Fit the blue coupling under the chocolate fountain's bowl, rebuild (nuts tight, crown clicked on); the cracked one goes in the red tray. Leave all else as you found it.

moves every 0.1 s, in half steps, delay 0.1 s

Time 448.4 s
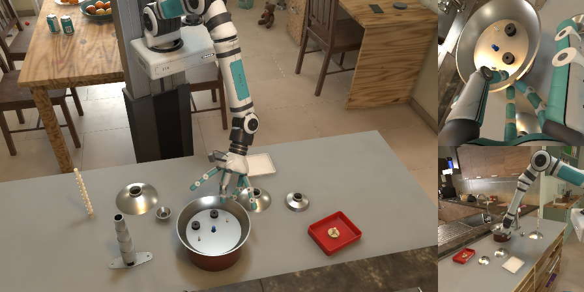C541 R504741462474572435524570568020t500481646i605466636m511514646r489513646l396466636e490609545

hold
hold
R503478514t500498500m501502500r498502500
R504456524500502496500l499500499
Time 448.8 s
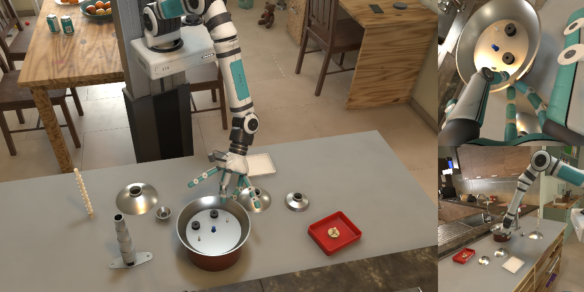C541 R504741462474572435524570568020t500482646i613463629m511514646r490514646l388464630e490609545

R487440511501514484500t500494500m503505500r496505500
R461440487500530470500t500492500m505507500r495507500
R442452467499544460500t500490500m506509500r494509500
R435466463502552454500
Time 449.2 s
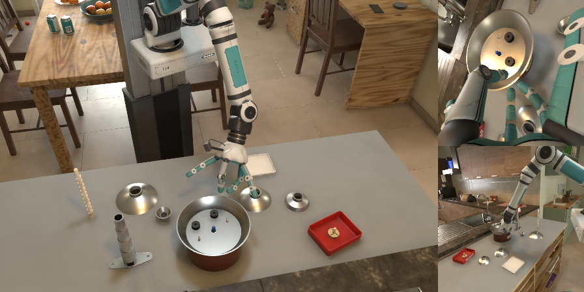C541 R502730464475574438539566564030t500476646i613463629m513518646r486519646l387463629e485599550

R435472463502554454500
R435472463501556456500
R433474463501558458500
R433472463503558458500
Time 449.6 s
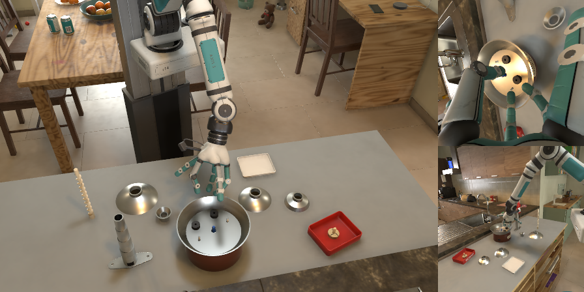C541 R488724456479583448580545539045t500470646i613463629m518525646r482525646l387463629e473594548

R435474463503560460500
R435474463505562462500
R435474465507562464500
R435474465507562466500
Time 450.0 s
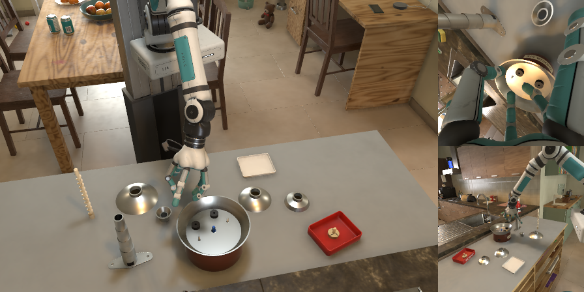C541 R473719448483589458598517497046t500469646i613463629m518525646r482525646l387463629e463593545

R435474465507564468500
R435474465506564470500
R435474463508566473500
R435474463510566475500
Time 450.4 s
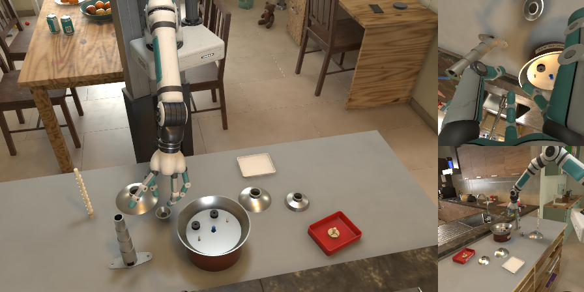C541 R459714440489594469587495452046t500469646i613463629m518525646r482525646l387463629e455595542

R435474465510566477500
R435474465510568479500
R437474465512568481500
R437474465513566483500
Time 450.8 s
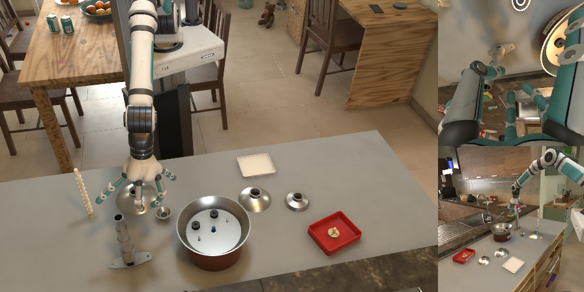C541 R447709434493598480556487418046t500469646i613463629m518525646r482525646l387463629e447601536

R439478465513566485500
R442486469513560489500
R460510479509540493500
R481528490502520498500
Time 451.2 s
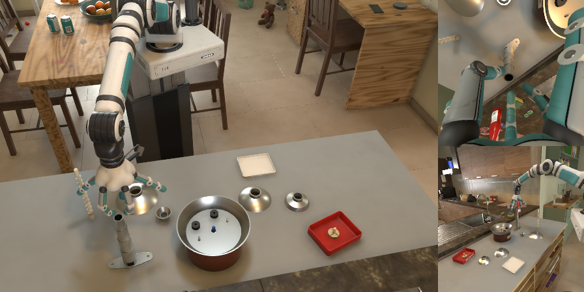C541 R432704425499600493502493400046t500469646i613463629m518525646r482525646l387463629e440614528

R496522500500508500500
hold
hold
R500498502
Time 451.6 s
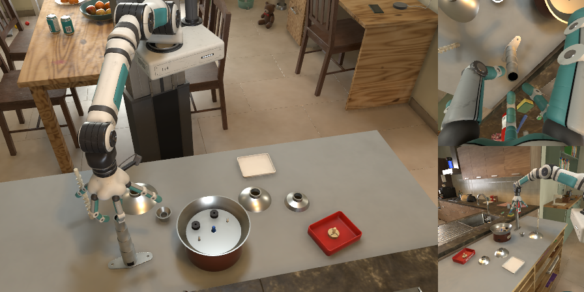C541 R429709424500600495492495400046t500469646i613463629m518525646r482525646l387463629e438620525

hold
R502502502
R504522500
R506542496t500501500m500499500r500499500
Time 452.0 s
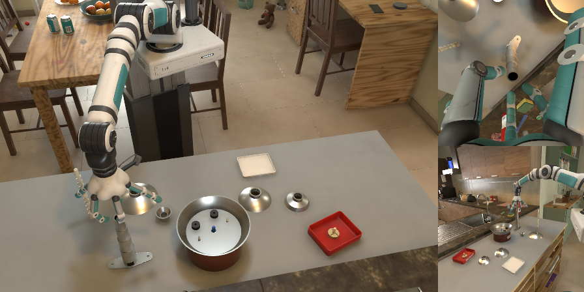C541 R429709424500600495493495400046t500469646i613463629m518525646r482525646l387463629e438620525

R504546498t500503500m498497500r502497500
R502534500
R502516504t500502499m499498499r501499499l500500501
Rt500512495i496501504m494491496r506492496l503501503
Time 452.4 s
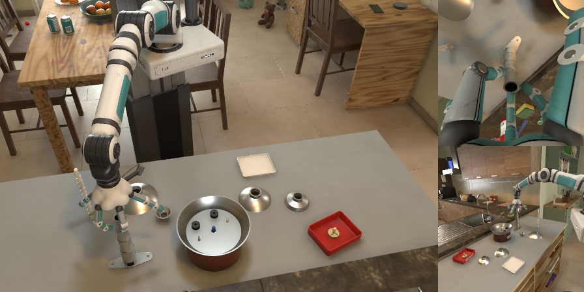C541 R430718423500600495493495400041t500472646i613463629m517523646r483523646l387463629e438626523

R500496504t500501501i500500501m500499501r501499501l500500501
Rt500505499i498501502m497496499r503496499l502501502
Rt500511494i497501502m493491495r507491495l505501504
Rt500524485i495502504m486481488r514481488l506502505
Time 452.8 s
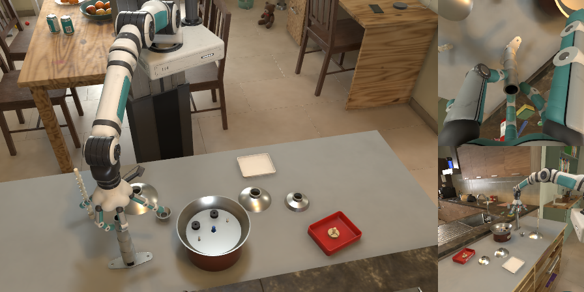C541 R430719423500600495493495400032t500477645i611464631m514520646r485520645l388464630e438626523

Rt500523485i494502505m487481487r513482487l505502504
Ri496501503r512484489l503501503
Ri497501502l502501501
Rl501500501
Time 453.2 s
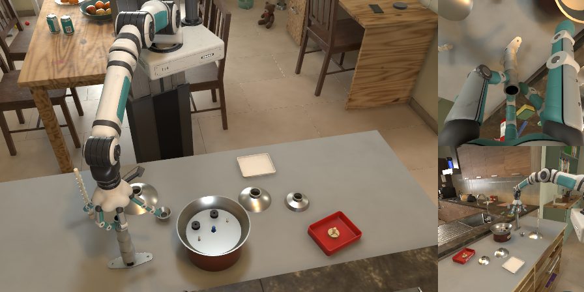C541 R430719423500600495493495400021t500482643i602467639m511516644r489515643l398467639e438626523

Rl502500501
Ri502499499l505501503
Rl503501502
Rl503501502
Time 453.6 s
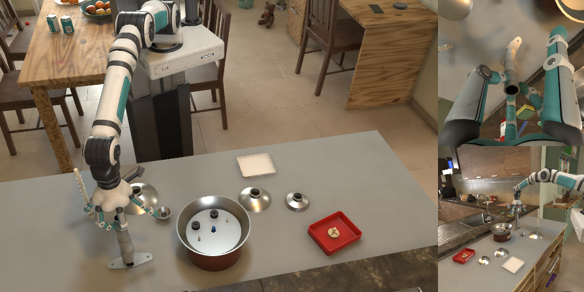C541 R430719423500600495493495400021t500482643i597468642m511516644r489515643l401468640e438626523

R502496504i501500499l503501502
R504494506
Ri499501501l501501500
Ri497501502
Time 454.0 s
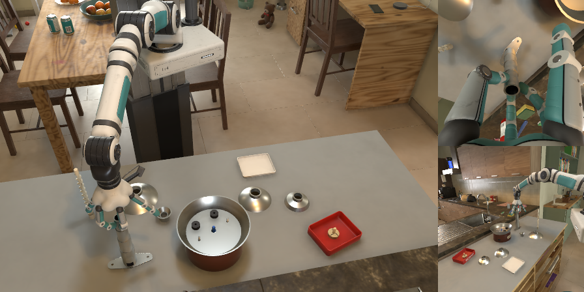C541 R430719423500600495493495400021t500482643i599468640m511516644r489515643l405469643e438625523

Rm488482487l501500500
Ri499500500l503501502
R502492504l504501502
R502484504i499500500
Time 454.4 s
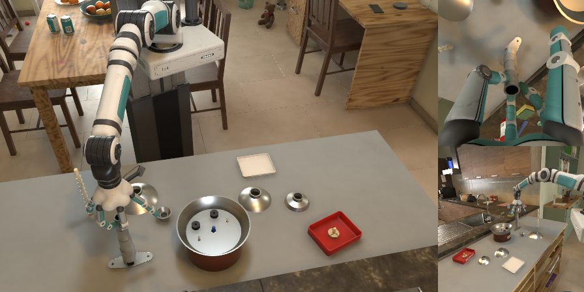C541 R430719423500600495493495400021t500482643i596469642m511516644r489515643l406469643e438625524

R500476504i497501502
R500470504i495501502l502501500
R500472504
R502482502
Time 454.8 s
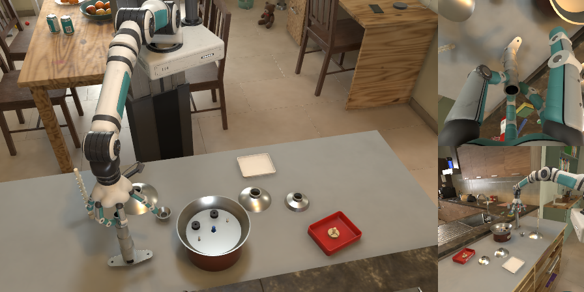C541 R430715423500600495493495400021t500482643i594469643m511516644r489515643l410471645e438623524

Ri497501502r511484489
hold
R500496504
R500484504
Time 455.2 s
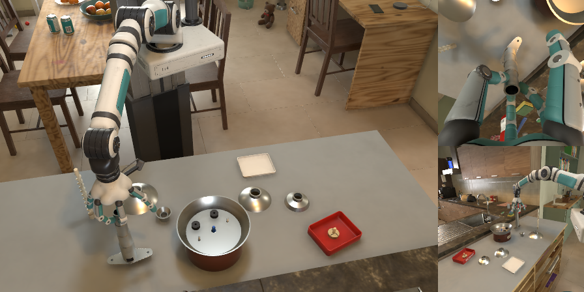C541 R430713423500600495493495400021t500482643i591470645m511516644r489515643l411471645e439622524

R504454504
R510424505500498500500i501500499m489482487
R521408508500496500500
R535406513500494500500
